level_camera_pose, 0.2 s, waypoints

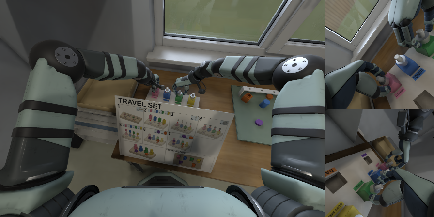R 94 549 450, 1 100 1, -96 0 26, 29, tips 12 18 105, 20 60 105, 6 60 106, -9 34 56. L -42 548 485, 0 100 -1, -26 0 -97, 28, tips 13 -18 105, 20 -59 106, 5 -59 106, -8 -34 56. Base. Head 0 57. Camera 1398, 0 84 54, 100 0 0
R523637363501600501404500526029t500500500i500500500m500500500r500500500 L489637371500600499474500403028t500500500i500500500m500500500r500500500 B500500500 E500500

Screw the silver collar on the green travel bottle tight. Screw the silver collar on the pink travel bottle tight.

R523637363501600500401501486020t500505500i500495500m500494500 L490637371500600500515500401019t500496500i500507500m500506500
